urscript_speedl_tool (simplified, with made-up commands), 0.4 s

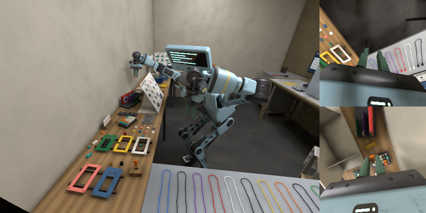R -255 413 1494, -7 97 -25, -96 1 30, 17. L 160 394 667, 1 100 1, 67 0 -74, 26. Base. Camera 645, 0 46 89, 100 1 0

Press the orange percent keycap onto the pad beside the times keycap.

right: speedl(in_tool([-0.168, 0.097, 0.183, 0.06, -0.01, -0.23]), a=5)
right: rq_move(255)
left: speedl(in_tool([0.000, 0.000, 0.000, 0.00, 0.00, 0.00]), a=5)
left: rq_move(195)
set_base([0.000, 0.000, 0.000])
